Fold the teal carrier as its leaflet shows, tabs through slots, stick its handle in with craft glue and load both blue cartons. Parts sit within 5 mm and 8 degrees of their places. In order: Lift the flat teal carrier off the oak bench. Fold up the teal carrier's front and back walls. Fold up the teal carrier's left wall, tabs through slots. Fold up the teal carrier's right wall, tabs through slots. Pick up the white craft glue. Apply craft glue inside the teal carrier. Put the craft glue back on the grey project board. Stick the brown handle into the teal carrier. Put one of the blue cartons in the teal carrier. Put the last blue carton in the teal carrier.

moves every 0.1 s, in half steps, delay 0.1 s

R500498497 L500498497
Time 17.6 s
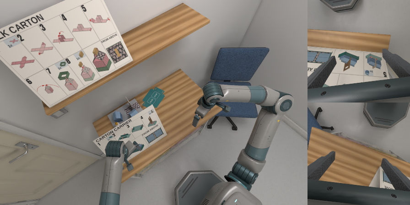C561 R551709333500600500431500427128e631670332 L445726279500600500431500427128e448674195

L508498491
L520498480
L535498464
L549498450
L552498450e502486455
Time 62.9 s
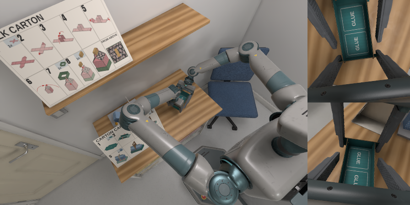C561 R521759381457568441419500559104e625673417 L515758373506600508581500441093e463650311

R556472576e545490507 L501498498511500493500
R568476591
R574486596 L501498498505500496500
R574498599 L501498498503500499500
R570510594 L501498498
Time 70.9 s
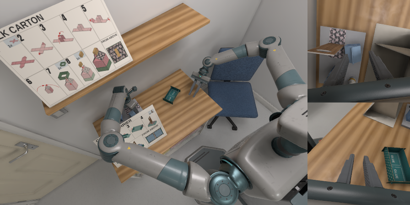C561 R548752394457568441419500559025e652668419 L437741361506600503577497436056e445650279

L382486425498508506500
L380490424497508505500
L385496427496508507500
L407510441497506505500
L434520458498506506500
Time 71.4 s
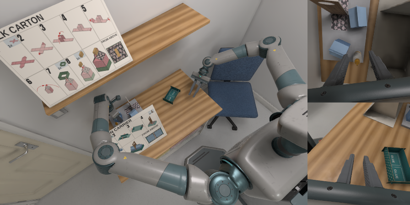C561 R547752394457569441419500559025e651668419 L412739346503600501573499432056e442651268

L466518479
L488508490
hold
hold
hold
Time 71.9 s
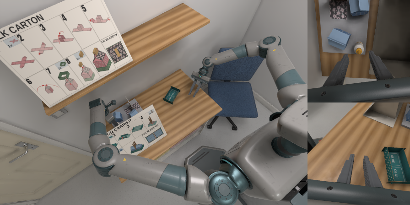C561 R547752394457569441419500559025e651668419 L405742342501600501572500431056e441653266

hold
hold
L504496500
hold
L504496500
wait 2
L503498499
hold
L504506500500500500490
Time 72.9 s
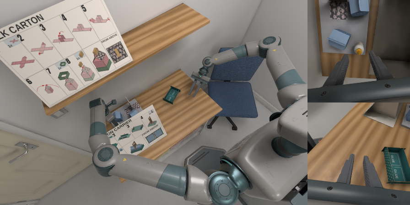C561 R547752394457569441419500559025e651668419 L405742342501600501572500431056e441653266

L506518499499498502500
L506538499
L506556499
L503570499
L503576499
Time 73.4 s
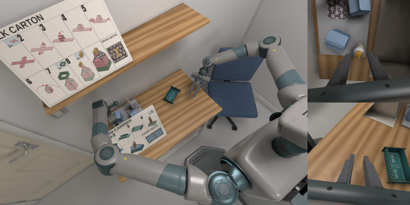C561 R548752394457569441419500559025e651668419 L406749342500600500573500431046e441656268

L501570498e505536527
L502554497e505532522
L502534497e503520521
L503514499e503516514
L503504499e502510511
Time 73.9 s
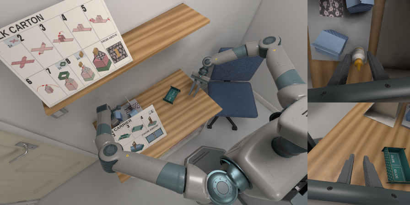C561 R547752394457569441419500559025e651667419 L406762342500600500573500431046e442663270

Le502504511
L503498499500500500484
L503496499
hold
hold
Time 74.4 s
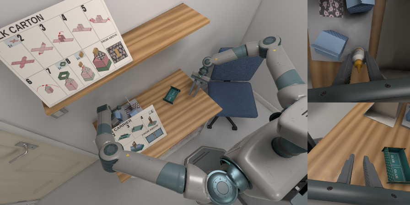C561 R547752394457569441419500559025e652668419 L406763342500600500573500431033e442663271

hold
L502498497500500500496
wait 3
L503474499
R501496498499500502500 L506446499501500498500
R495486492498500503500 L516412501507498488500
R488472485495500504500 L535394501515498476500
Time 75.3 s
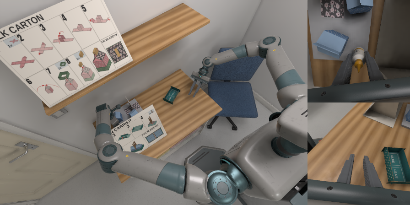C561 R547752394457568441419500559025e652668419 L406758342501600500573500431033e441661270

R478454474494502506500 L554386504523498467500
R468442468490502508539e487490501 L570386509527498465500
R466438464490502508500 L580390513529498466500
R465438466489502510500 L585394519530498467500
R468440468489502510500 L588400522534496469500
